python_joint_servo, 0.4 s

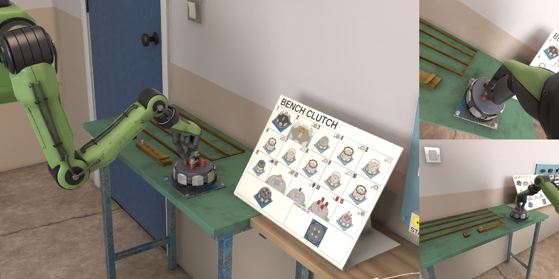R joints 8 -2 118 -87 5, 506 -134 99, 5 9 -100, 100 -6 4, 0, tips 8 37 124, 17 55 125, 6 45 63, -10 43 55. Torso joints 714. Base. Camera -259 -1571 844, 47 79 -40, 86 -51 1
arm.servo_j([0.139, -0.039, 2.063, -1.512, 0.082])
arm.gripper.move(0.000)
arm.move_thumb(0.008, 0.037, 0.124)
arm.move_index(0.017, 0.055, 0.125)
arm.move_middle(0.006, 0.045, 0.063)
arm.move_ring(-0.010, 0.043, 0.055)
torso.move(0.714)
base.move(0.000, 0.000, 0.000)

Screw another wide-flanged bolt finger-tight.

arm.servo_j([0.138, -0.036, 2.060, -1.508, 0.084])
arm.gripper.move(0.005)
arm.move_thumb(0.008, 0.032, 0.124)
arm.move_index(0.017, 0.060, 0.126)
arm.move_ring(-0.010, 0.043, 0.056)
